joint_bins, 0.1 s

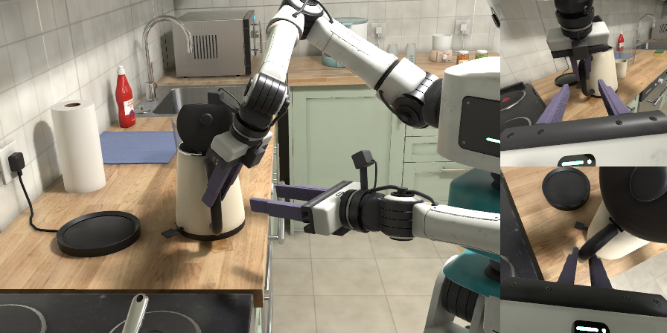R joints -28 129 23 114 -90 81 -58, 431 -454 128, 13 -49 -86, -98 -21 -2, 23. L joints 85 2 -101 93 -17 -10 -77, 406 -317 159, 14 -98 -14, -99 -14 0, 64. Torso joints 370. Camera 1014 346 572, -60 -71 -36, -75 66 -4

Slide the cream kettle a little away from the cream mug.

131 127 128 135 126 127 126 0 128 128 128 128 128 128 128 127 128
